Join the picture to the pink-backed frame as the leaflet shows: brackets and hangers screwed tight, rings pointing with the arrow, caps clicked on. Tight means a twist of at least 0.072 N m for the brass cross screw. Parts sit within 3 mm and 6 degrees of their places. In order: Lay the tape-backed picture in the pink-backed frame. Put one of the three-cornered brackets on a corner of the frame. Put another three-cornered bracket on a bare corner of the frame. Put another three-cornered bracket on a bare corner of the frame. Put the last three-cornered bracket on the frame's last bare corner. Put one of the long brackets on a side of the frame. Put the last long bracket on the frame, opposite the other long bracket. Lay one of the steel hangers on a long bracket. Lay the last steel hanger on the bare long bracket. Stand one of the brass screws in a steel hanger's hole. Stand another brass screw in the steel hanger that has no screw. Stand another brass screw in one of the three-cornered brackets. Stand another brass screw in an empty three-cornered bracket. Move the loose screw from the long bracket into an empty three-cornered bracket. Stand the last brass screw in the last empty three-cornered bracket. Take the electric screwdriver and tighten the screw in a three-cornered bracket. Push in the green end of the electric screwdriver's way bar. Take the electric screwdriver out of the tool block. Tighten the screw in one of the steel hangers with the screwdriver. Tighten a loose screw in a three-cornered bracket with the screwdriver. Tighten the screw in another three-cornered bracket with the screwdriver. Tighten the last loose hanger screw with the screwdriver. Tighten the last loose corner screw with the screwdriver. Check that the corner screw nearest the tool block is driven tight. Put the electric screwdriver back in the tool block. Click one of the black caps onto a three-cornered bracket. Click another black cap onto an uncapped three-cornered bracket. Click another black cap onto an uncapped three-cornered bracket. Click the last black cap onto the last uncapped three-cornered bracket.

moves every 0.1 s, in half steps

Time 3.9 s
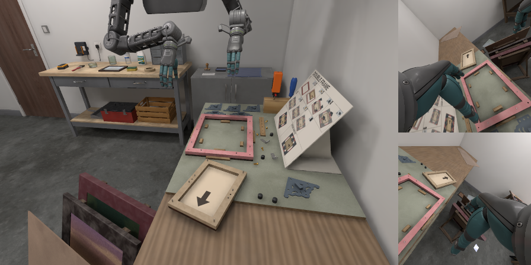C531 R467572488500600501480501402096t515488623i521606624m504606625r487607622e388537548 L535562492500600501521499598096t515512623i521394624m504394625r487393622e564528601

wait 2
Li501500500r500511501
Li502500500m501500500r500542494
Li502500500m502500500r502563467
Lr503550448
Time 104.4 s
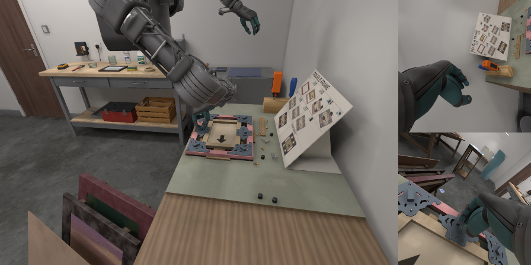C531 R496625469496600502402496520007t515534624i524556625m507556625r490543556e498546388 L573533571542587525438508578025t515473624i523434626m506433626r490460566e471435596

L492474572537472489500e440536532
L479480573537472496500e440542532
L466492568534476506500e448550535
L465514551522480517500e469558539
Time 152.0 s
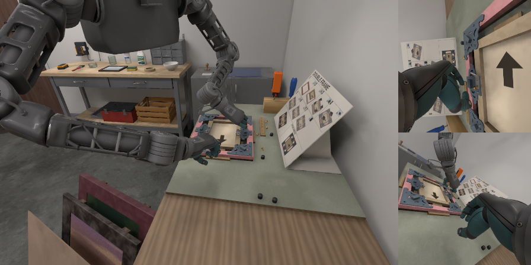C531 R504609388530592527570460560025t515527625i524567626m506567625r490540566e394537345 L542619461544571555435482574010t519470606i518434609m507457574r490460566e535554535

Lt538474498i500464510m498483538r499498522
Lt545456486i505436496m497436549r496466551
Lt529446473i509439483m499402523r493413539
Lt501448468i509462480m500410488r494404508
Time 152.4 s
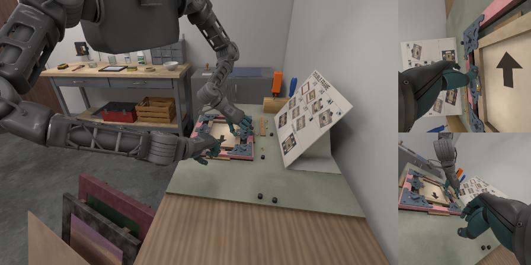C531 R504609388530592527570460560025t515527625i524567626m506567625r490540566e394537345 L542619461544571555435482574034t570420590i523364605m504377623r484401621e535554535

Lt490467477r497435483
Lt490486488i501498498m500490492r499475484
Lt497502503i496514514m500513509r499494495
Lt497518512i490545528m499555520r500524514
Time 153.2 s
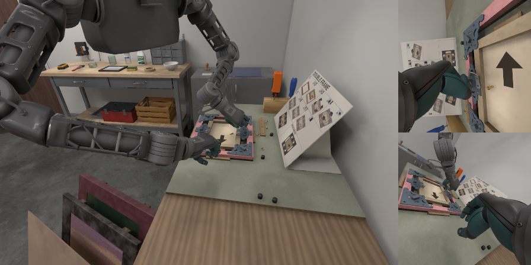C531 R504609388530592527570460560025t515527625i524567626m506567625r490540566e394537345 L542619461544571555435482574000t531447585i517448626m506456581r490460576e535554535

Lt487514495i500504499m500501490
Lt494504497i500504499m500500497r500500495
L502500501497500501500t497501498r500500498
L503498502489502505500
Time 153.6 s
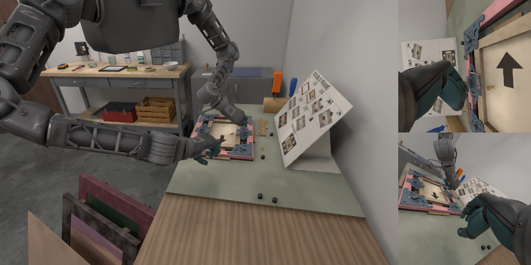C531 R504609388530592527570460560025t515527625i524567626m506567625r490540566e394537345 L542619461544572554435483574000t521455581i517451625m506456575r490460566e535554535

L505498506480502508500t499501499i500501500
L507498507472502510500i500501500
L507498507468504512500
L507498507465504512500
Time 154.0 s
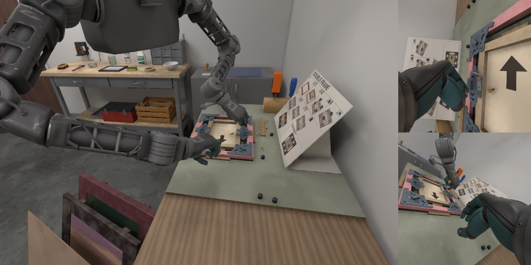C531 R504609388530592527570460560025t515527625i524567626m506567625r490540566e394537345 L543619462539584537438494578000t521456580i517452624m506456575r490460566e538547543

L506498509464504514500
L506498509464504514500
L508498510464504514500
L509498508464504514500
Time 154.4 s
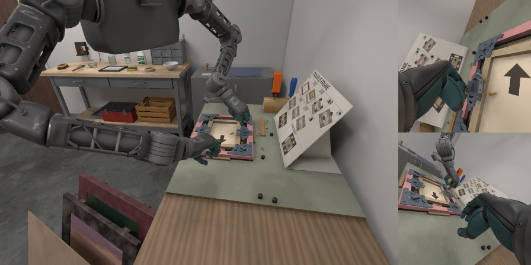C531 R504609388530592527570460560025t515527625i524567626m506567625r490540566e394537345 L544619463530594513440508579000t521456580i517452625m506456575r490460566e540536553

L507500507464504514500
L506502509464504514500
L506502509464504514500
L506502509467504514500
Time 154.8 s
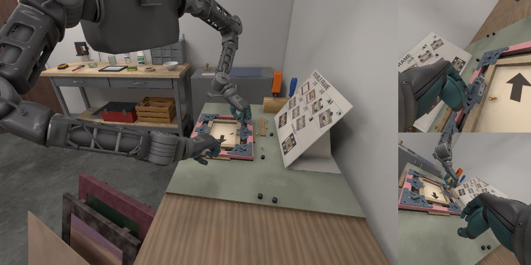C531 R504609388530592527570460560025t515527625i524567626m506567625r490540566e394537345 L545619463521597488440522577000t521456580i517452625m506456575r490460566e542526559

L506504509467504514500
L505506506471504511500
L504506505479502510500
L502502501488500507500
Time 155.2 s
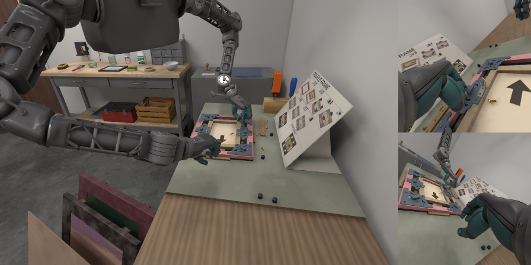C531 R504609388530592527570460560025t515527625i524567626m506567625r490540566e394537345 L546620464513595470440531573000t521456580i517452625m506456575r490460566e542522561

hold
L500500500498500499500
hold
hold
hold
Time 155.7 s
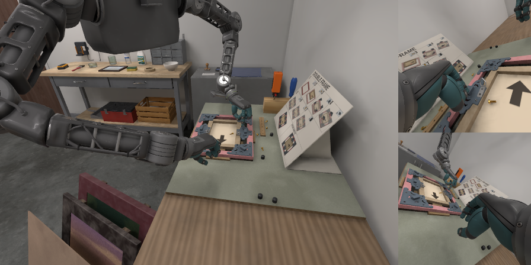C531 R504609388530592527570460560025t515527625i524567626m506567625r490540566e394537345 L546620464513594469440532573000t521456580i517452625m506456575r490460566e541522562

L492502497
L483504493
L477506491e499514494
L477508491
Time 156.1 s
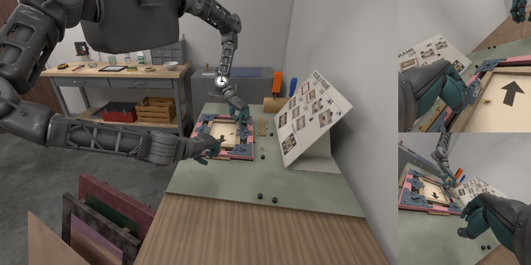C531 R504609388530592527570460560025t515527625i524567626m506567625r490540566e394537345 L542621462513594469440532573000t521456580i517452625m506456575r490460566e541524561

L481512492
L486516495
L494516498
L497512501
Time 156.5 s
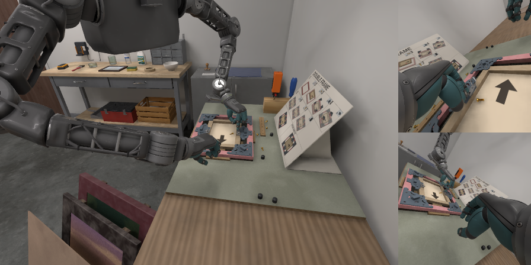C531 R504609388530592527570460560025t515527625i524567626m506567625r490540566e394537345 L540624462513594469440532573000t521456580i517452625m506456575r490460566e540527560

hold
L500502500
hold
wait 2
L500502500
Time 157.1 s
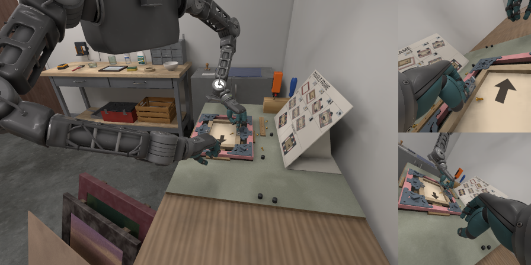C531 R504609388530592527570460560025t515527625i524567626m506567625r490540566e394537345 L540624462513594469440532573000t521456580i517452625m506456575r490460566e539528560

hold
L500504500
hold
L500504500
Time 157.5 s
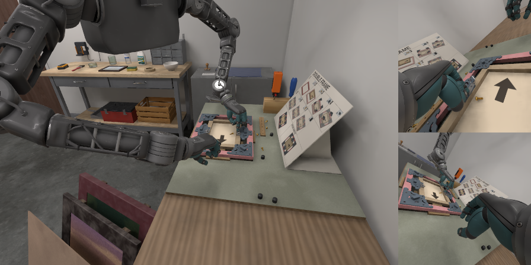C531 R504609388530592527570460560025t515527625i524567626m506567625r490540566e394537345 L540625462513594469440532573000t521456580i517452625m506456575r490460566e539528560

L500504500
hold
L500502500
L500504500
L500500500
hold
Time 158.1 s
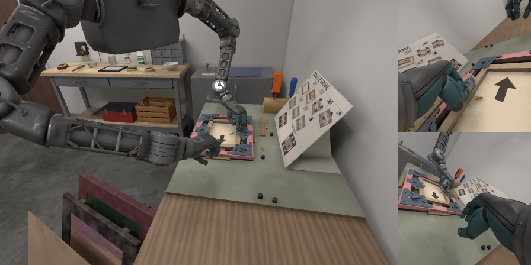C531 R504609388530592527570460560025t515527625i524567626m506567625r490540566e394537345 L540625462513594469440532573000t521456580i517452624m506456575r490460566e539529560

hold
hold
Li500501500
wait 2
Li500499500
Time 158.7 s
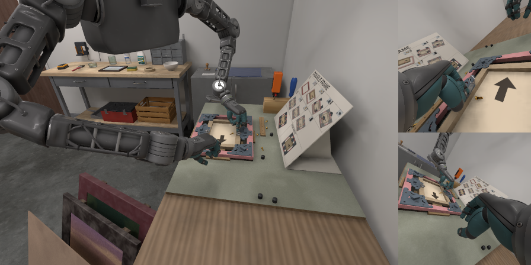C531 R504609388530592527570460560025t515527625i524567626m506567625r490540566e394537345 L540625462513594469440532573000t521456580i517454624m506456575r490460566e539529560

hold
L502500501
hold
hold
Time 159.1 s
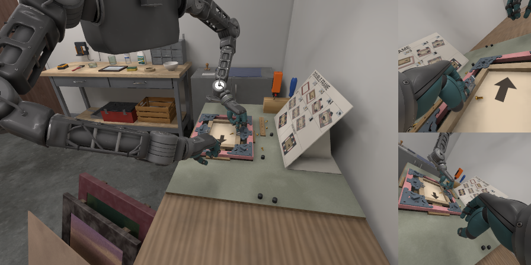C531 R504609388530592527570460560025t515527625i524567626m506567625r490540566e394537345 L540625462513594469440532573000t521456580i518455624m506456575r490460566e539528560

L503498499
L503496499i500498501
L501494498
L500488500
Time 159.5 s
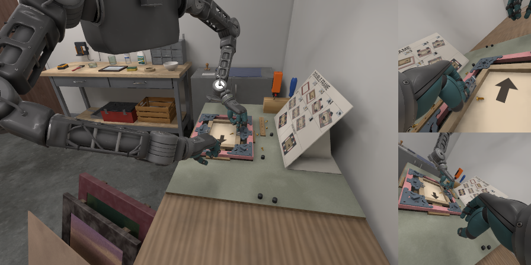C531 R504609388530592527570460560025t515527625i524567626m506567625r490540566e394537345 L541625462513594469440532573000t521456580i518453624m506456575r490460566e539528560

L500480500
L502476501
L500476500
L500482500
